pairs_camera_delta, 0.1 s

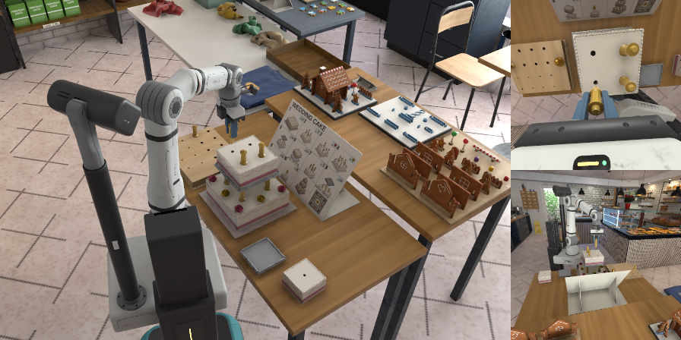R -83 -132 1664, 0 75 66, 55 55 -63, 23. Base. Camera 1330, 1 -75 -66

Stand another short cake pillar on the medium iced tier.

position x=+0 y=+4 z=+3 grip=-23 | base forward=+0 left=+0 turn_left=+0.0
